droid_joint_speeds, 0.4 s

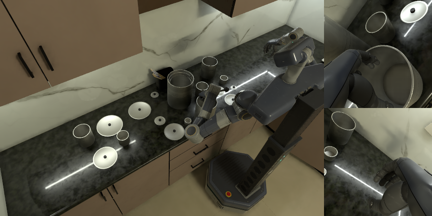R joints 86 74 -47 108 77 -99 10, 400 -410 340, 0 0 -100, 100 0 0, 34, tips 15 23 124, 21 72 126, 4 71 126, -12 72 122, -28 74 109. L joints 66 61 -90 127 49 -84 35, 381 166 158, -13 5 -99, -93 34 14, 86, tips 15 4 124, 24 -98 125, 6 -98 125, -10 -40 66, -21 -39 59. Torso joints 624. Base. Camera -315 959 1321, 55 -33 -77, -54 -84 -2

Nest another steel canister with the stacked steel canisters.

[0.00, 0.00, 0.00, 0.00, 0.00, 0.00, 0.00, 0.65, 0.000, 0.000, 0.000, 0.000, 0.000, 0.000, 0.000, 0.000, 0.000, 0.000, 0.000, 0.000, 0.000, 0.000, 0.000, 0.04, -0.02, -0.11, -0.02, -0.07, 0.08, 0.00, 0.10, 0.000, 0.000, 0.000, 0.000, 0.000, 0.000, 0.000, 0.000, 0.000, 0.000, 0.000, 0.000, 0.000, 0.000, 0.000, 0.000, 0.000, 0.000, 0.000]
